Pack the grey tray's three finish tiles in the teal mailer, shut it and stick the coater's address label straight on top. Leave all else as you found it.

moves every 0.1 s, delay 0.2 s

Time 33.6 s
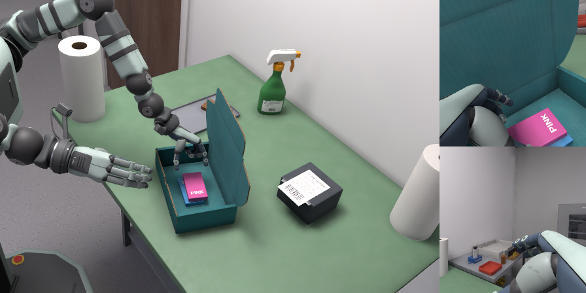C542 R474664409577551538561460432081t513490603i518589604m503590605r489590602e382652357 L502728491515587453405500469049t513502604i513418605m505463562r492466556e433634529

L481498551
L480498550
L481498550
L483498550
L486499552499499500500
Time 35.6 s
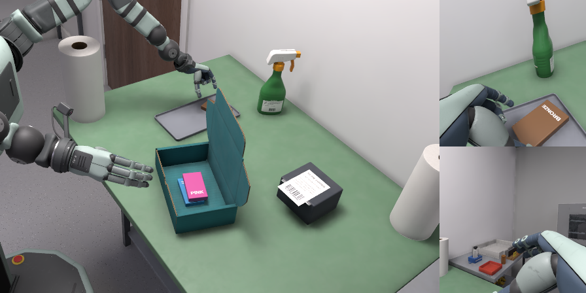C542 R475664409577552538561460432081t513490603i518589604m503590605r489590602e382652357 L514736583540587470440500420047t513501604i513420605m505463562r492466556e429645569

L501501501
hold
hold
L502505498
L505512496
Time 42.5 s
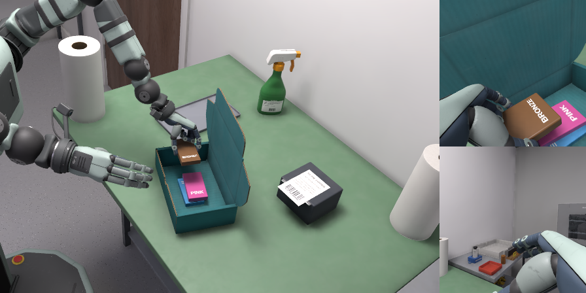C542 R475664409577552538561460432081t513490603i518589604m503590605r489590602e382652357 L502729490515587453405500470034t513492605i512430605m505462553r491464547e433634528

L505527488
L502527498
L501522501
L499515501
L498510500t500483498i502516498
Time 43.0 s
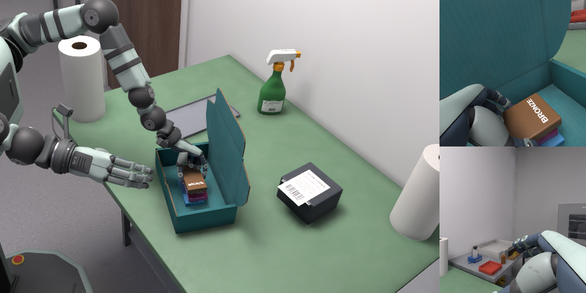C542 R475664409577552538561460432081t513490603i518589604m503590605r489590602e383652357 L507742479515587453405500470034t513492605i512430605m505462553r491464547e439646521

L498505501t500494500i501506500
Lt500501500i500499500
hold
L499503501t500501500i499499500
hold
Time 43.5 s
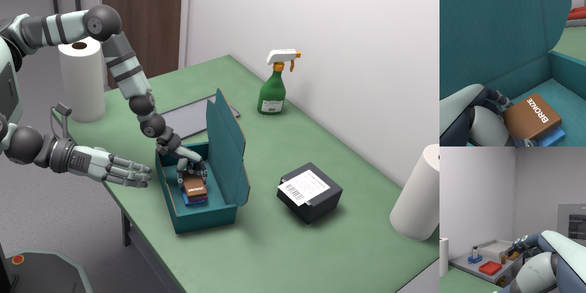C542 R474664409577551538561460432081t513490603i518589604m503590605r489590602e383652357 L506744479516587453405501470036t513494605i512429605m505462553r491464547e440648520

Lt500502500i499496500
Lt500506500i499492500m500501503r500501502
Lt500510500i500487500m500500505r500501504
Lt500507500i500488499m500500505r500501504
Lt500503499i501493499m500500505r500501504
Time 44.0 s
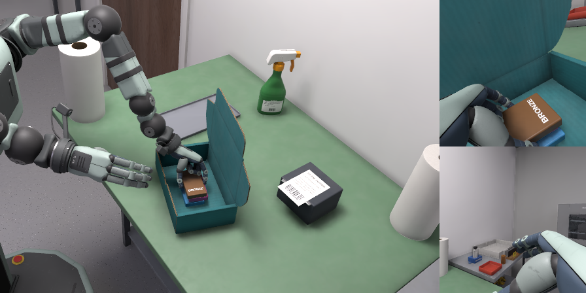C542 R475664409577552538561460432081t513490603i518589604m503590605r489590602e383652357 L507745479516587453405501470046t513500605i512421605m506463555r491465549e440649520

Lt500499500i501501500m500500504r500501504
Li501503501m500501504r500500504
Li500504501r500500505
Lr500500505
Lr500499505
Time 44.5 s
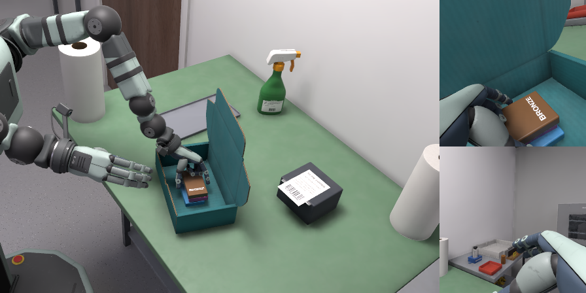C542 R474664409577551538561460432081t513490603i518589604m503590605r489590602e383652357 L506745479516587453405501470050t513503605i513417605m505463561r491467553e440649520

hold
hold
hold
hold
R504504503500498501500t500503501i500497501m500497500r500497500 L498494502
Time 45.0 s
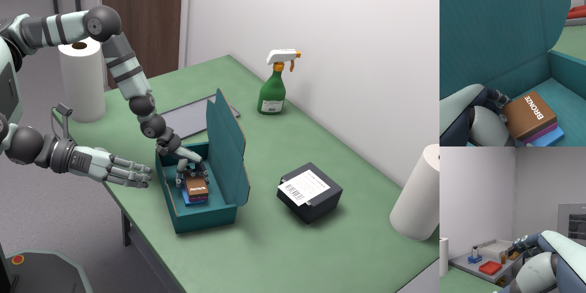C542 R475664409577551538561460432081t513490603i518589604m503590605r489590602e383652357 L507745479516587453405501470049t513503605i513419606m505464562r491466558e440648520

R511510505501495503500t500507501i500493501m500493500r500493500e505517496 L497485503r501500500
R519519507503491505500t500510501i500490501m500490500r500490500e505522495 L497470504r501500498
R525525509503488507500t500511500i500490500m500489500r500489500e504518496 L494461508r500500497
R529529511503487507500t500511500i500490500m500489500r500489500 L488463521498498499500
R531532513504487507500t500511500i500490500m500489500r500489500 L483473535496495498500
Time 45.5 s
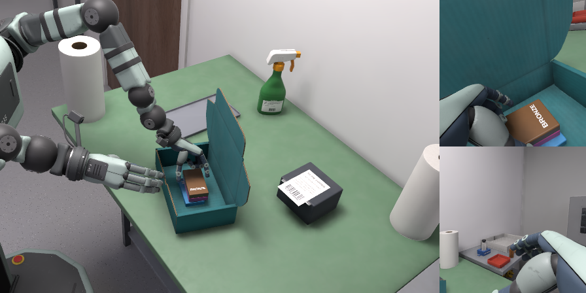C542 R483672412567556549572467439067t513500605i518579606m503580605r490580602e385659356 L506734480515587453405500469049t513503605i513419606m505464562r492466557e436639522

R532534514504486507500t500511500i500489500m500489500r500489500 L482483545495494497500e487479529
R532535514503486508500t500502500i500497500m500495500r500495500 L481488548495494497500e487484532
R531536512503487508500t500510499i500496499r500495500 L480490547496494497500
R530537511504487507500t500499500i500498500m500499500r500499500 L480490546496494497500
R529537510504488507500t500503500i500495500m500495500r500496500 L480490546495494497500
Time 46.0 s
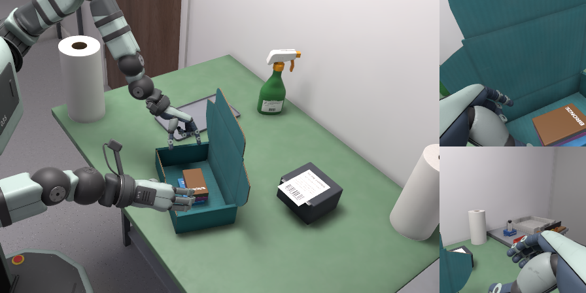C542 R500691418544560567589483457044t513511605i518568605m503568605r490567602e397658359 L497724503525582448409502459049t513503605i513419606m505464562r492466556e428627540

R528537510503488507500t500504500i500497500m500498500 L480490546495494497500
R527536511503489507500t501519497i500490499m500495499 L480490545494493497500
R525533510503490506500t500501500i500499500m500498500 L481491541493491496500
R518525508502492504500t500505499i500496499m500496499 L485492528491489494500
R511516504501495503500t499492501i500504500m500500501 L489494514490487494500
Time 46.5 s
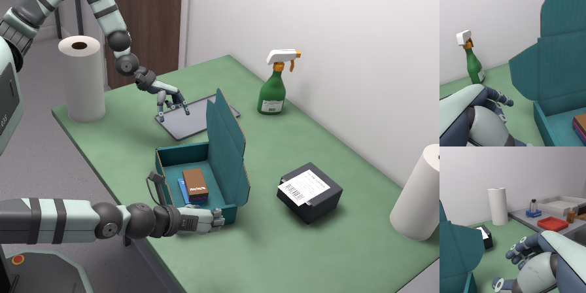C542 R516713424518559579598498479027t513522604i518560605m503563605r490563602e417661370 L487718529539573444416503445049t513503605i513419606m505464562r492466556e417625563

R505507501 L492496503491487494500
R500502499t500495501i500503501 L495496497492489494500
L497498496494492496500
L498499498496495498500
R499499501 L498499500498497499500
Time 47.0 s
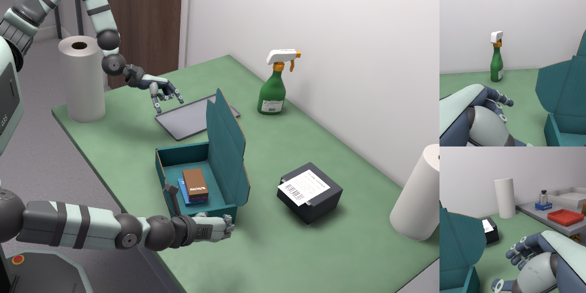C542 R518716424515559580598500482034t512516605i518563605m503563606r490563602e421664373 L485716530556560443428501430049t513503605i513419606m505464562r492466556e417626565

hold
hold
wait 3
R498498500 L499500501
hold
hold
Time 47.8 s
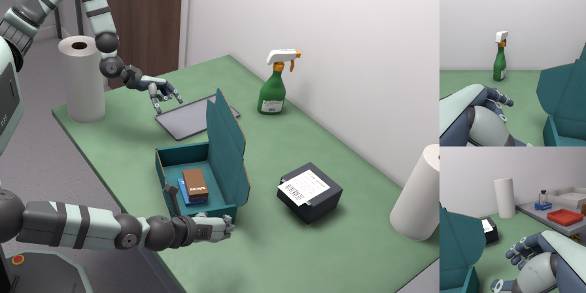C542 R518716424515559580598500482034t513516605i518563606m503563606r490563602e421663373 L485716530558559443430500429049t513503605i513419606m505464562r492466556e418626564

R498499501
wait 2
Li500499500m500500501
Lt500502500i501497500m499499510r500501504
Lt500505499i503495499m498490527r499499521
Lt500507499i505494499m498465540r498477542
Lt500506499i504495499m499454533r498455541
Lm500461516r499447525
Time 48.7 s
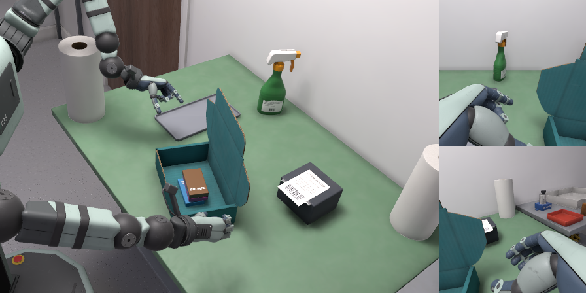C542 R518716424515559580598500482034t513516605i518563606m503563606r490563602e421663373 L485716530558559443430500429055t513506604i514415605m504460581r491467568e418626564

Lm500475502r500467507
Lm500488499r500485499
Lr500493499
R502499502500499500500 L503499502t500497501i500503501m500506500r500501499
R509497504 L509498504500501500500t500494501i500507501m500511500r500506499
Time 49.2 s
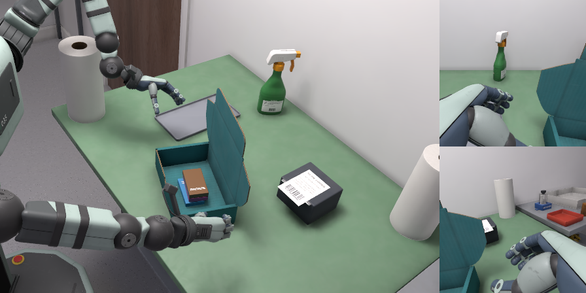C542 R518716424515559580598500482034t513516605i518563606m503563606r490563602e421663373 L485716530558559443430500429081t513510603i518411604m503412605r490415603e418626564

R516496506500498500500 L515497507500503500500t500490501i500510501m500512500r500510499
R522495508500497500500 L521496510500504500500t500489500i500510500m500510500r500510500
R524495509500496500500 L524496511500503500500t500489500i500510500m500510500r500511500
R524494509500496499500 L524496510500503499500t500489500i500510500m500511500r500511500
R524495509500497499500 L523495509500504499500t500489500i500511500m500511500r500511500
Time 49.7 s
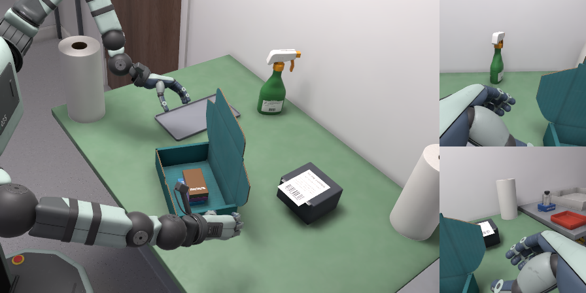C542 R528714427510559580599500487034t513516605i518563606m503563606r490563602e429666382 L494714534555559441427500432060t513498604i517424605m503427605r490426602e418628567

R524495510500497500500 L523495508500504500500t500489500i500510500m500505500r500505500
R519495512500497500500 L522496504t500496500i500504500m500504500r500504500
R512496515 L519497497500501500500t500497500i500503500r500502500
R505497517 L515498490500501500500i500502500
R499498518 L511498486t500494499i500505499m500502499
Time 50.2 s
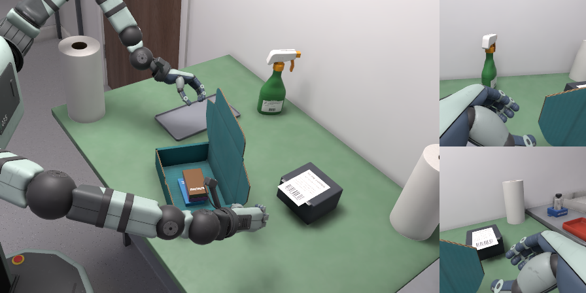C542 R540713433506559581600500493034t513516605i518563606m503563606r490563602e439673399 L507713536552559438423500436037t513486605i517436606m503437605r490436602e421631567

R496498517 L508498485t500498500i500501500m500500499
R495499515 L506499486m500499500
R494499514 L504500487
R494499514 L504500487m500500501
R493499513 L503499488
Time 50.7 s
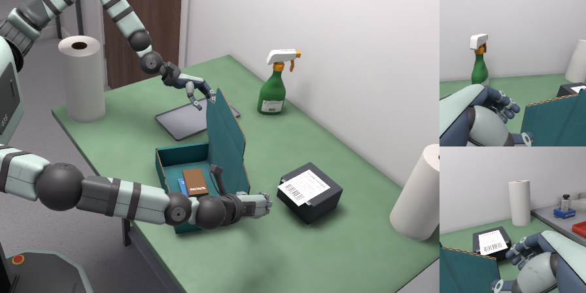C542 R540712442506559581600500492034t513516605i518563606m503563606r490563602e440671400 L512712528552559438423500436034t513484604i517438605m503437605r490436602e425632561

R493499512 L502499488
R495499508t500505500i500496500m500495500r500496500 L501499491t500497500i500504500m500503500r500503500
R497499504500501500500t500506500i500494500m500494500r500495500 L500499497500498500500t500495500i500506500m500506500r500505500
R498499501500503500500t500506500i500494500m500494500r500495500 L500499500500497500500
R498499499500503500500t500505500i500494500m500494500r500495500 L499499500500497500500t500496500i500506500m500506500r500505500
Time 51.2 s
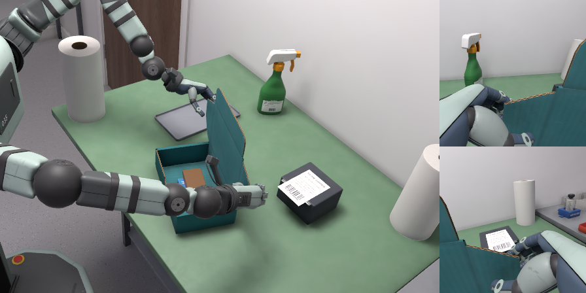C542 R538713447507559581600500492030t513518605i518561606m503561606r490561602e439669399 L514712523552559438423500436031t513483605i517439606m503439606r490438602e427632557

R497499499500503500500t500505500i500494500m500494500r500495500 L498499501500497499500t500496500i500506500m500506500r500505500
R497499499500503500500t500505500i500494500m500494500r500495500 L497499501501497499500t500496500i500506500m500506500r500505500
R497499499500503500500t500505500i500494500m500494500r500495500 L497500500500497500500t500496500i500506500m500506500r500505500
R497499499500503500500t500505500i500494500m500494500r500495500 L497500500500497500500t500496500i500506500m500506500r500505500
R497499499500503500500t500505500i500494500m500493500r500495500 L497500501500497500500t500495500i500506500m500506500r499500500
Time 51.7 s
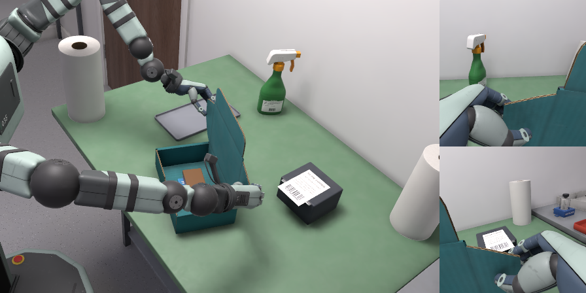C542 R538712447511559580599500486013t513526605i518551606m503551606r490554602e438667397 L514712523556559441427501431015t513476605i517449606m503448606r490445602e427631555

R497499498500503500500t500501499i500493499m500493499r500494500 L496499501500497500500t499495500i500507500m500506500r500498500
R497499498500503499500t500504499i500497499m500498499r500498499 L496499500500497500500t499495500m500501499r500498500
R496499498500503499500t501511496i500496498m500499498r500497499 L496499500500497500500t500495500
R496499498500502500500t502518494i499495497m500499498r500497499 L496499500t500499499m500503498r500501500
Rr500497499 Lt501494498i500505498m500506498
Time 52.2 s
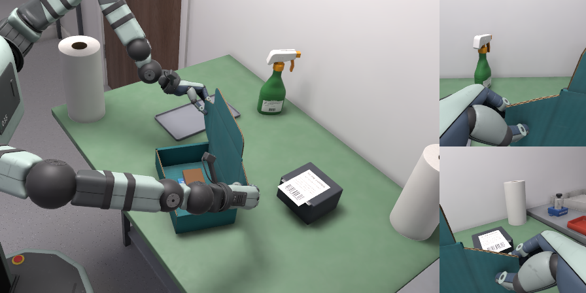C542 R537712447516558580598500480004t513527605i518543605m503545605r489550603e437665395 L513712524559559445432500427003t512470605i517456606m503453606r490446602e428631553

Rm500496498r501496498 Lt501489496i499508497m500507498r500502499
Rr501495498 Lt502485495i499509497r500502499
Rr501496498
Rt501514495r500497499 Lm501506498
Ri500496498 L498500500500499500500t501488496i500507497m501505498
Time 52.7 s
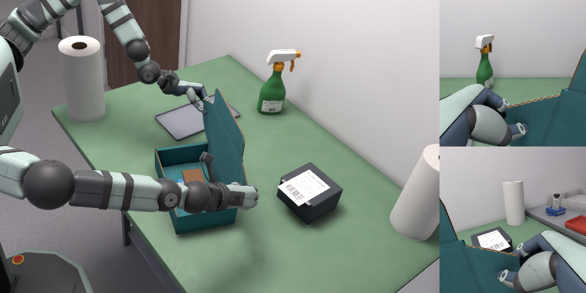C542 R537713446516558579598500480001t513530604i517542604m503545605r490549602e437665395 L512712524559559445432500427000t512469604i517458605m503455606r490448601e427631553

Lt501490497i500505498m500504499
hold
R496499498500503500500 L496500498500498500500m500504498
R491499498500508500500 L492500495500493500500t501489496i499506498
R487499499500511500500 L489500492500489501500t501488495i499507497m501505497
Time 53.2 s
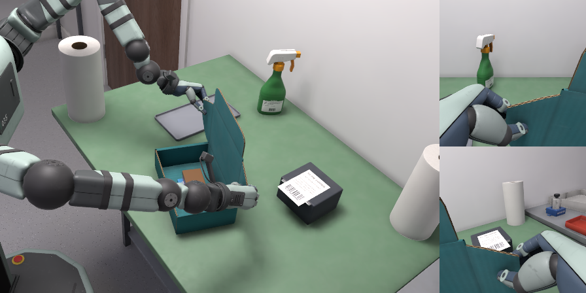C542 R536712446518558579598500478001t512530604i517542603m503545605r489550603e436665394 L512712524560559446433500425000t512469605i518458605m503455606r490448601e428630552

R484499501500512500500 L488500488501488501500t502487495
R483499504500513500500 L489500486501487500500t502487495i500508497m500507497
R482499507500513500500t503512496r501495498 L490499484500486499500
R483498511500511500500 L492499484499488499500i500509496
R485498512501507500500t504510497i500493498m501495498 L494499484499492499500t503489496
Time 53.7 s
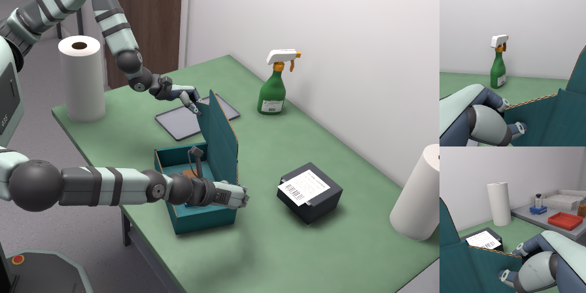C542 R530713446534559573591499458000t511532603i517543604m503546605r489550603e432659388 L507713520569560460450501414000t512467603i518457606m503454606r490448601e431630537

R487498513501503500500e501501501 L496499484i498511495m501506497
R488498514 L497498485500499500500
R490498513t500505499i500495498m500499500r500501500 L498498486t500494498i499506498m500501499
R491498512t499501499i500500499m499501500 L498499487t499499500i501501500m500499501
R491499513500497501500t498500499m499502500 L499499487499503499500t499500500i501501500m500498501r500499500
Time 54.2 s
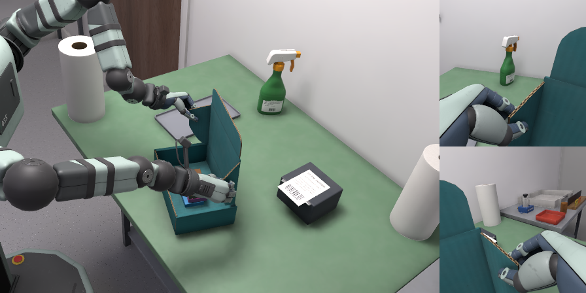C542 R525713450542558570586500449000t514532604i517545605m504544605r490546601e432658388 L505713513574560468459501409000t514468604i517455606m503457605r490448601e432632527

R491499514500495501500i499498499m500502500r500501500 L500500486499504499500t498500500m500499500
R492500514500494500500t498500500i500496499r500502500 L501500486499506500500t499500499i500504498m500500499r500498500
R493500514500492500500t499501499i500495498m500501499r500502500 L502500486499509500500t499499499i500504498m500499499r500498500
R494501516500489501500t499498499i500496497m500504499r500505500 L503500486499511500500t498501498i501503497m500495499r500495500
R495501517501487501500t498493499i501498497m500510499r500509501 L503500486499512500500t497503499i500499496m500490500r500491500
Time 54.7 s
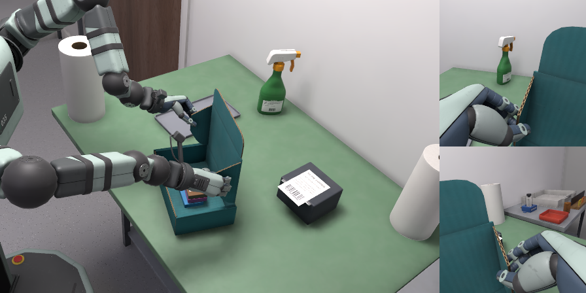C542 R521712454538559572589499454012t514528605i517557607m503548606r490548601e431657388 L504712508572559463454501411013t515476605i519445608m503454606r490446601e432632527

R495502516501486501500t498489499i501499496m500513500r500510501 L503501488499513500500t496507498i500496495m500488500r500489501
R496501511500488500500t499488500i501503497m500511500r500510501 L502500493499511500500t499512500i500486495m500488500r500488501
R497499508500491500500t500494501i501506499r500507500 L500499496499509500500t500508501i500486497
R496499505500494500500i501505500 L499498497499506500500t501503501i499490498m501495500r500496500
R497499499500496500500i501503501 L496498503500503500500t500499500i498495500r500500499
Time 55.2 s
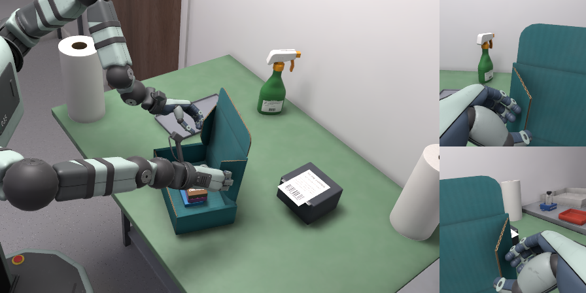C542 R519713459524558578596500471032t512516604i517560603m503561605r490560602e432658388 L506713502564559451439500421032t512484604i519437603m503440605r490433602e431631533

R498499489 L491499510t500498500i499498501r500502500
R501499479t501497500i500503501m501503500r499504500 L487500518500501500500t500502500i499497502m500497500r500499500
R506499472500498500500i500504501 L486499527499502500500i500499502r500499500
R511498467500497500500i500503501 L487499535499503500500i500500502r500499500
R514498464499496500500t500499500i500500501r500501500 L489499540500504500500i500504502r500502500
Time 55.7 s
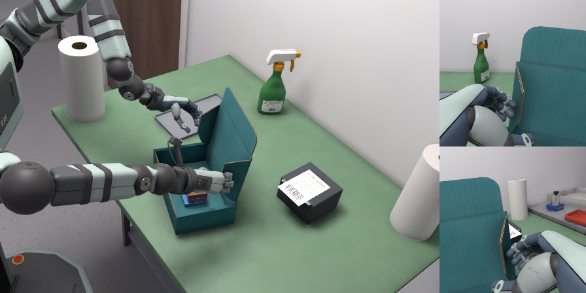C542 R519712453519558579597500476038t512515605i518566604m503564605r490564602e429659384 L502712507561559447435500424040t513485605i517429603m504436605r490432602e429628541

R521498471500495500500 L498498538500505500500i501505501
R531498484500494500500i499498500 L514498532499507500500r500503500
R532499497500494500500 L524499523500507499500
R526499506500495500500 L523500514500505499500r500501500
R515499506 L515499506500503500500
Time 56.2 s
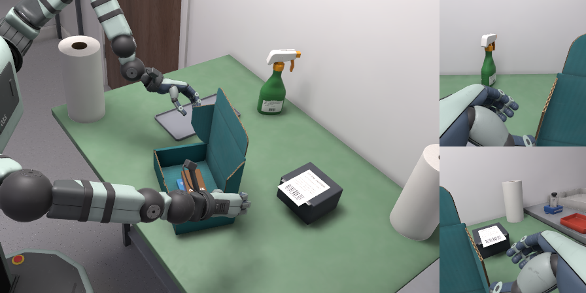C542 R531712439512559580599500485041t513513605i518566605m504566605r489566602e434665390 L504712526556559442428500430040t513487605i518434605m503435605r490433602e423630562

R504498502500499499500
L498497498
hold
hold
hold
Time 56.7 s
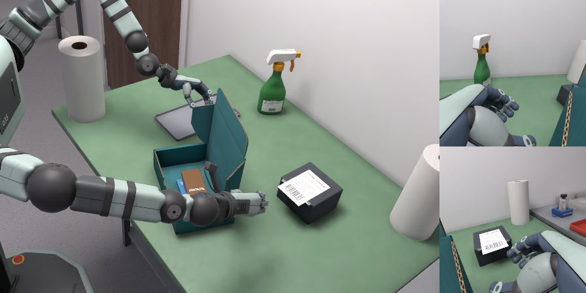C542 R537712441508559581599500490040t513513605i517566605m504566605r489566602e437668395 L509712528554559440425500433040t513487605i518434605m503435605r490434602e424631563

hold
R499500501 L500501500
R498500501 L499500500
hold
hold
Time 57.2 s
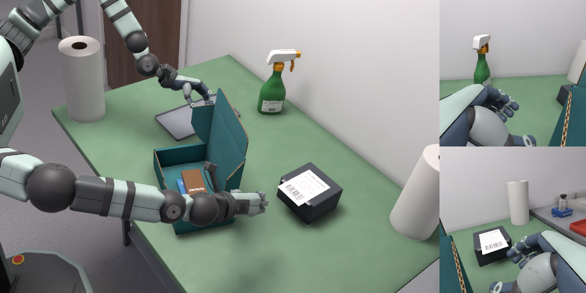C542 R537712441509559581599500489040t513513605i517566605m504566605r489566602e438668396 L510712528554559440425500433040t513487605i518434605m503435605r490434602e424632563

hold
R499499505500500503500t500501500i500499500m500499500r500499500 L501500497498500502500t500499500i500501501m500501500r500501500
R499499510500500505500t500504499i500498500 L504500493496500504500t500496499i500502500
R499499516500499507500t500501500i500499500 L506500488495499506500t500499500i500501500
R498499521500499509500 L508500484495499507500
